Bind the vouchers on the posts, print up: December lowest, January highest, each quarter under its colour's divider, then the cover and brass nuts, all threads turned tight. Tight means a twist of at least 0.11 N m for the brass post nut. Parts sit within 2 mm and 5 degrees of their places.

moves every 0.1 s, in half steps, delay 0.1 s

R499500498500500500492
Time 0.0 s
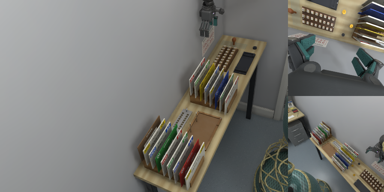C544 R555752626500600500447500415112e674678631

R494502487
R486506467
R475510434
R462514405e453482468
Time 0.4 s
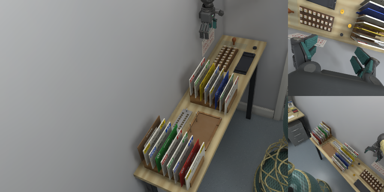C544 R553753621500600500447500415104e672677630

R455518386500498500500e441482461
R450522379e434482452
R450520377e430482445
R449520375e428484444
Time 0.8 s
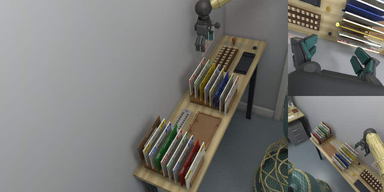C544 R543757596500600500448500415104e660673621

R449522375e427488442
R450524377500498500500e426492438
R450524377e425496434
R450524377e426498432
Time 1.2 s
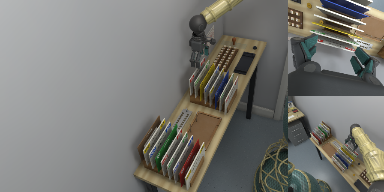C544 R533762569501600501448501414104e644670607

R450528377e426502430
R450532377e425508428
R451542381e425514428
R452550385e427520427
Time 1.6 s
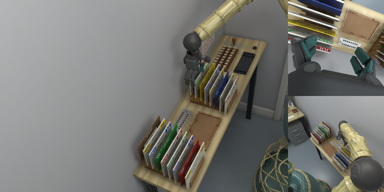C544 R522769542501600501449501414104e627670590

R457566394e428526431
R463582402e427534436
R470594419e434536446
R479600442e442540458
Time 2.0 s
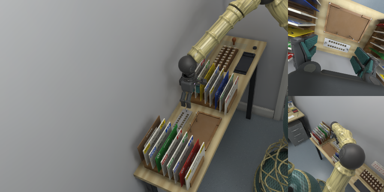C544 R514784520501600501449501414104e611676575

R489586468e457532475
R495560489e474522489
R498530499e489510499
R500512500
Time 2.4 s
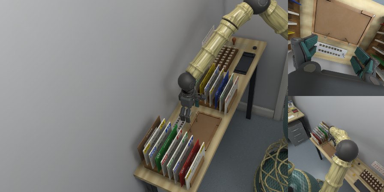C544 R511801514501600500449501414104e601683568

hold
hold
R501500502
R500514500
R499530498501500502500
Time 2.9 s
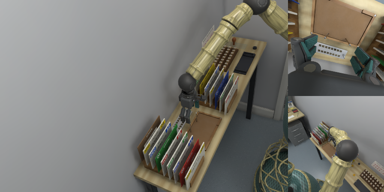C544 R511801514500600500449500414104e601683568

R499546498
R499552498
R500544500e482520503
R500530500e487514506
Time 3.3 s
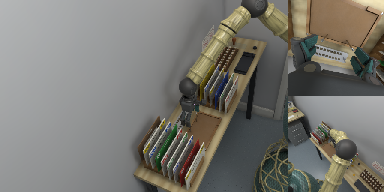C544 R511810513500600500449500414104e597686566

R500512500e496506501
hold
hold
R500500500498500501468
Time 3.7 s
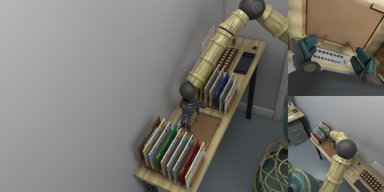C544 R511814513500600500449500414104e596689566

R500500500
hold
hold
hold
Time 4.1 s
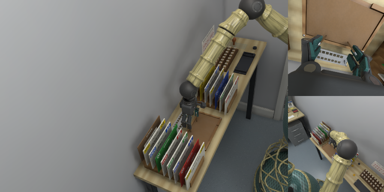C544 R511814513499600499449499414084e596689567

hold
hold
hold
R499478498500498500500
R499454496500492500500
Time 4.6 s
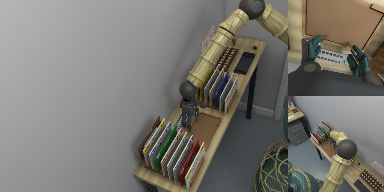C544 R511814513499600499449499414084e596689567

R494444487500474500500
R491450476502452499500
R489470468502440499500e487520520
R491488463500436500500
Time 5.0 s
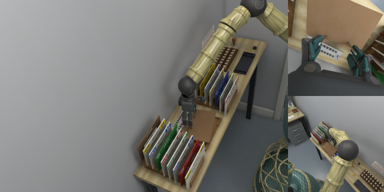C544 R510803509499600500473500404084e598687568

R498500463498434501500
R502500462500432500500
R508500462500432500500e480530516
R511500466499434498500e481530520
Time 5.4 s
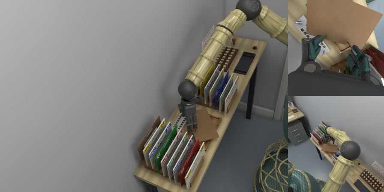C544 R510802502499600500524501403084e593693572

R516500468499434498500e484526517
R520500469500434500500e486524517
R525500470500434500500e489522518
R528500475499434498500e490522517
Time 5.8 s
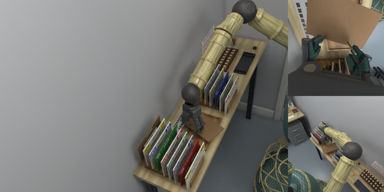C544 R513803495499600500568501427084e590698576

R529500479499434498500e492522521
R532498480500432500500e494520523
R533500486502432499500e495520524
R535500492502434499500e495522526
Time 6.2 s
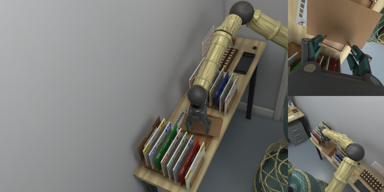C544 R520803490499600500595501470084e588703580

R536500496499434498500e498520530
R538498502499434498500e501520533
R537498504502434499500e501520533
R536500508502434499500e500524535
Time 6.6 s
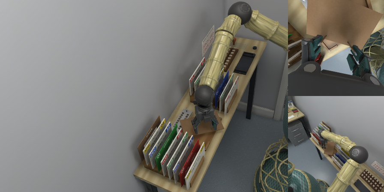C544 R528803490499600499598501521084e588707587

R533500513499432498500e503524539
R530502518499432498500e504528543
R526508526498434499500e504536549
R522516525495440497500e502544551
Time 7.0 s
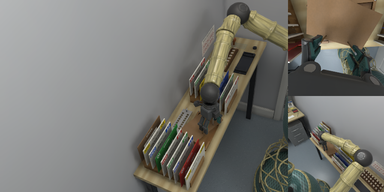C544 R535803493500600499575501567084e588713595

R514520521493456496500
R506518515493472496500
R502510508496486499500
hold
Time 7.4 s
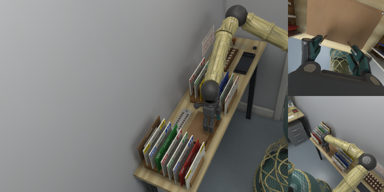C544 R537807498503600494552504586084e589722605

hold
hold
R501506498499502498500
R503512497
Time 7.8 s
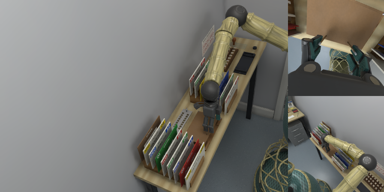C544 R538807498503600494551504586084e589722606

R501514498501500498500
R500512500
R499508504
R498504509
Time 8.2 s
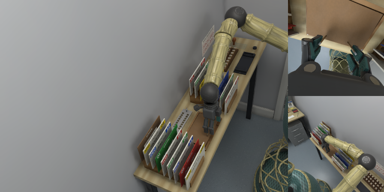C544 R538810497505600494552503586084e588723605

R499508504503500503500
R501514498507500504500e494496487
R503514495509502504500
R503512495507502504500
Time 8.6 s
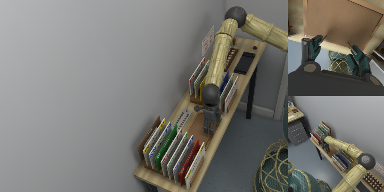C544 R538813498503600497552501586084e587723604

R503508495
hold
hold
hold
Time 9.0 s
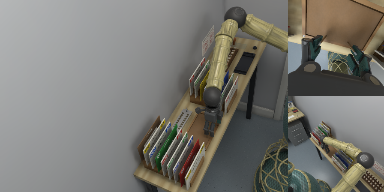C544 R538814497501600500552500585084e587722601

R500500500500500500516
hold
hold
hold
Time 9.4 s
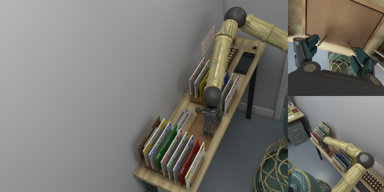C544 R538814497501600500552500585100e586722602

R499480498
R499448498e513478502
R498418499500510500500e518464499
R489404497500530500500e524448491
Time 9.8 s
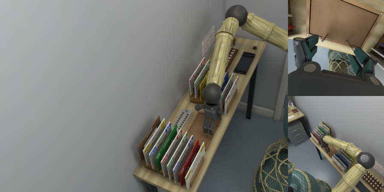C544 R538807497501600499553500585100e588719602

R479410493500550500500e523442479
R475430493502564499500e519446472
R471444492500570500500e515448466
R471450492500572500500e515452466
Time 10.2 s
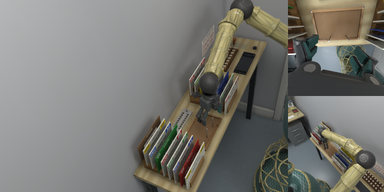C544 R533789496501600500582500557100e593708598

R471452492500574500493e517452464
R473454491500574500500e517452460
R471454492501572502469e517454458
R471452492501572502500e516456456
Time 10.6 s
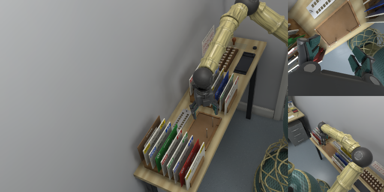C544 R527778494501600499600499505090e596697590

R469448488500570500460e515458452
R468444482500566500472e514462446
R471448479501550502460e509470452
R480460481501526502475
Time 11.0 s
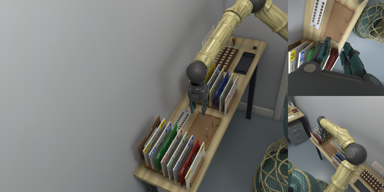C544 R520767491500600499589499455037e600688580

R488476489500510500500
hold
hold
hold
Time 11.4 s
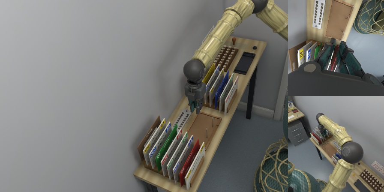C544 R518762489500600499586499448015e600686575

R500498500
B500500498
B500500491
B500500482
B500500472
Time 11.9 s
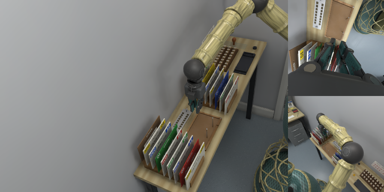C544 R518762490500600499585500448015e601686575

R501500502 B500500462
R501500502 B500500454
B500500447
R502500501 B500500439
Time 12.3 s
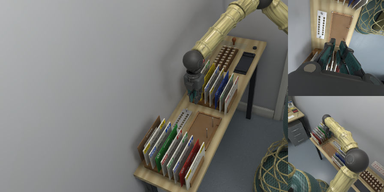C544 R519762508500600499579500439015e611686583

B500500433
R501498502 B500500428
B500500424
B500500421
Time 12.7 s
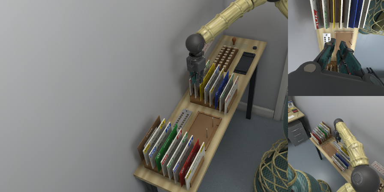C544 R526762539500600499565500424015e631686595

R502500499 B500500420
B500500420
B500500420
B500500422
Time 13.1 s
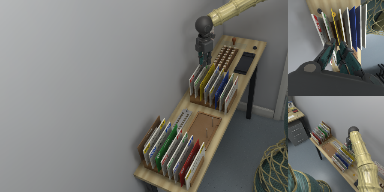C544 R543762574500600499545499411015e659686603

B500500425
B500500430
B500500435
B500500441
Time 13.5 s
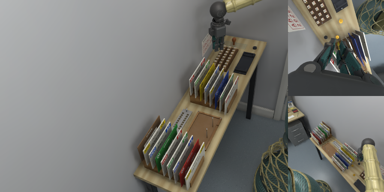C544 R566762602500600499524499403015e685686604

B500500449
R498500499 B500500457
B500500465
R498500499 B500500474
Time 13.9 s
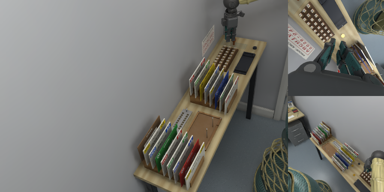C544 R586762619499600499508499400015e703686601

B500500484
R498500499
B495500499
R498500499 B487500501
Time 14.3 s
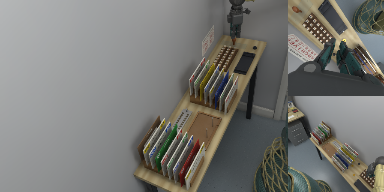C544 R593762623499600499502499400015e709686600

B478500501
B470500500
B462500500
B454500500
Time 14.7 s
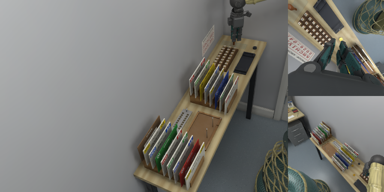C544 R592763614500600499502499400015e709686591

B447500500
B441500499
B437500499
B434500499
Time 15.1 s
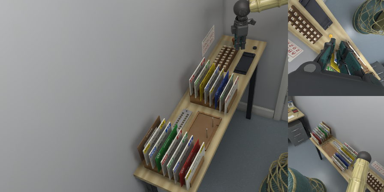C544 R593762592500600499502499400015e709686568

B432500500
B430500500
B430500499
B432500499
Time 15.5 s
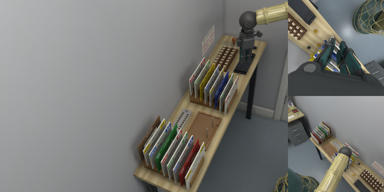C544 R593762562500600499502499400015e709686538

B436500499
B439500500
B445500500
B451500500
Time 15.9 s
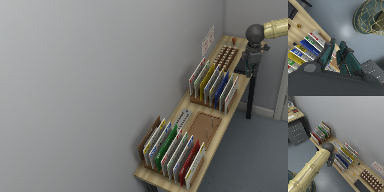C544 R594762534500600500502500400015e710686510

B458500499
B466500499
B474500500
B483500500
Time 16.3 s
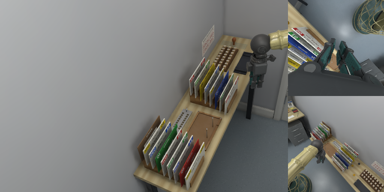C544 R594762515500600500502500400015e710686491

B492500500
B498500504
B500500511
B501500521
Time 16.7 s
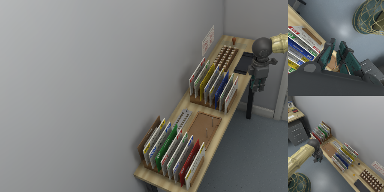C544 R593762510499600500502500400015e710686486

B501500530
R498500499 B500500539
B500500547
B500500555
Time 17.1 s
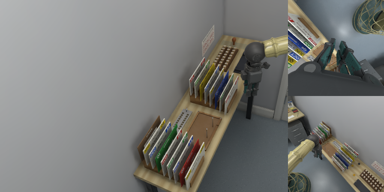C544 R582762503499600499511499401015e700686489

R498500499 B500500562
B500500567
B500500572
B500500576
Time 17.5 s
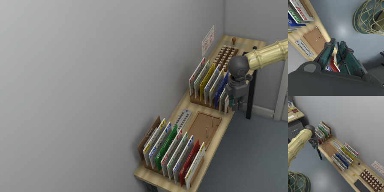C544 R560762483500600499529499404015e679686491

B500500579
B500500580
B500500581
B500500580
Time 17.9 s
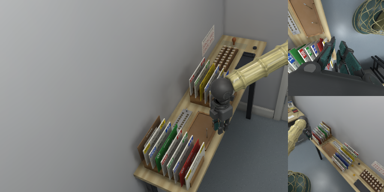C544 R538762452500600499551499414015e652686488

B500500578
B500500575
B500500572
B500500567
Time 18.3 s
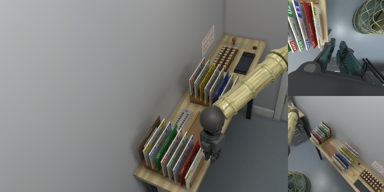C544 R524762416500600499570499428015e626686478

B500500561
B500500554
B500500546
R501500502 B500500538
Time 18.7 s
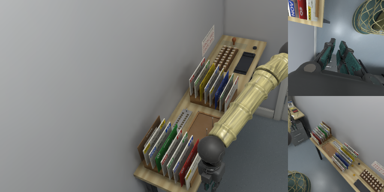C544 R519762387500600500582500443015e607685466

B500500529
B500500520
R501498502 B500500510
R501498504
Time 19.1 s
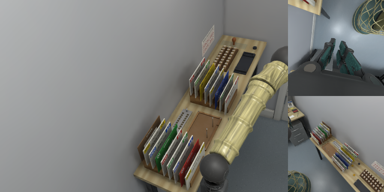C544 R519763372500600500587500450015e599686459

hold
hold
hold
R489478520
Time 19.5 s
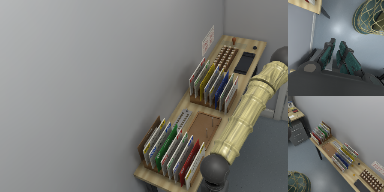C544 R519762372500600499587500451015e599685460

R476460546
R461462580
R448480602e502518549
R441492613500502500500e497526555
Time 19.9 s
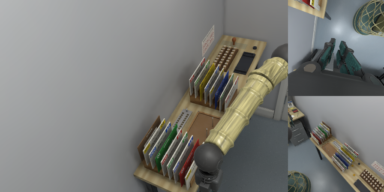C544 R514756381500600499587500451015e601685464

R442502615e494528552
R443504614e495528547
R443506614e493530542
R440508615e492532536
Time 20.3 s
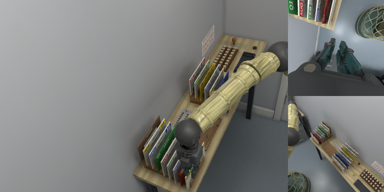C544 R501756406500600499587499450015e599691476

R442510615502502501500e489534532
R441510613e487536529
R441512613e484538523
R441516613e481540520
